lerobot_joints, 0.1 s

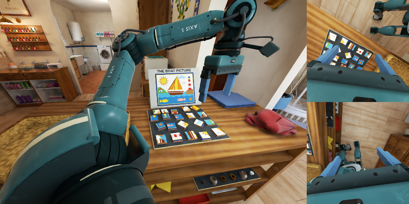R joints 161 37 -125 90 -37 107 -137, 357 -214 398, 0 0 -100, 0 -100 0, 110. L joints 135 46 -108 94 -54 101 -50, 421 221 291, -4 -9 -100, -99 14 2, 110. Torso joints 348. Base. Head 57 30. Camera 79 76 441, 47 73 -50, 84 -55 0
{"right_j1.pos": 161.4, "right_j2.pos": 36.5, "right_j3.pos": -124.6, "right_j4.pos": 89.7, "right_j5.pos": -37.5, "right_j6.pos": 106.7, "right_j7.pos": -136.5, "right_grip.pos": 100, "left_j1.pos": 134.7, "left_j2.pos": 45.9, "left_j3.pos": -108.0, "left_j4.pos": 93.9, "left_j5.pos": -53.7, "left_j6.pos": 100.8, "left_j7.pos": -50.1, "left_grip.pos": 100, "t1.pos": 348.0, "forward.pos": 0.0, "left.pos": 0.0, "turn_left.pos": 0.0, "pan.pos": 57.0, "tilt.pos": 30.0}

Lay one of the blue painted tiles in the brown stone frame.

{"right_j1.pos": 161.4, "right_j2.pos": 36.5, "right_j3.pos": -124.5, "right_j4.pos": 89.6, "right_j5.pos": -37.4, "right_j6.pos": 106.7, "right_j7.pos": -136.5, "right_grip.pos": 100, "left_j1.pos": 131.2, "left_j2.pos": 50.6, "left_j3.pos": -105.9, "left_j4.pos": 95.9, "left_j5.pos": -57.1, "left_j6.pos": 101.2, "left_j7.pos": -32.1, "left_grip.pos": 100, "t1.pos": 347.7, "forward.pos": 0.1, "left.pos": 0.0, "turn_left.pos": 0.0, "pan.pos": 56.9, "tilt.pos": 30.0}
